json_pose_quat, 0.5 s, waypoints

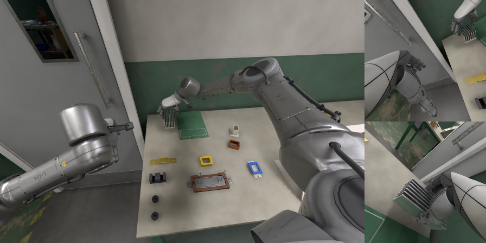R 768 -208 80, 20 -6 -98, 30 95 0, 48, tips 13 19 134, 25 82 136, 7 83 135, -11 83 132. L 536 61 215, 0 0 -100, -100 0 0, 104, tips 9 10 133, 25 -112 135, 7 -113 135, -11 -113 131. Base. Camera 134 -32 640, 68 -28 -68, -37 -93 0
{"right": {"position": [0.768, -0.208, 0.080], "rotation": [0.103, 0.150, 0.983, -0.015], "gripper": 0.048, "thumb": [0.013, 0.019, 0.134], "index": [0.025, 0.082, 0.136], "middle": [0.007, 0.083, 0.135], "ring": [-0.011, 0.083, 0.132]}, "left": {"position": [0.536, 0.061, 0.215], "rotation": [0.000, 0.707, -0.707, -0.001], "gripper": 0.104, "thumb": [0.009, 0.010, 0.133], "index": [0.025, -0.112, 0.135], "middle": [0.007, -0.113, 0.135], "ring": [-0.011, -0.113, 0.131]}, "base": [0.000, 0.000, 0.000]}

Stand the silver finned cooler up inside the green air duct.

{"right": {"position": [0.726, -0.245, 0.092], "rotation": [0.091, 0.437, 0.894, -0.043], "gripper": 0.033, "thumb": [0.017, 0.064, 0.118], "index": [0.023, 0.057, 0.129], "middle": [0.006, 0.067, 0.131], "ring": [-0.011, 0.076, 0.131]}, "left": {"rotation": [-0.001, 0.707, -0.707, -0.001]}}
